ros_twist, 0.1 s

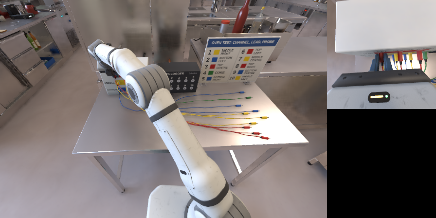R 683 476 164, 51 7 -85, 12 -99 -1, 12. Base. Head 3 46. Camera 4 154 591, 70 4 -72, 5 -100 0

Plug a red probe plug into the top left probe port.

twist: {linear: {x: 0.008, y: 0.000, z: 0.007}, angular: {x: 0.01, y: 0.05, z: -0.01}}
gripper: {position: 0.024}
cmd_vel: {linear: {x: 0.000, y: 0.000}, angular: {z: 0.00}}
head: {pan: 0.00, tilt: 0.00}
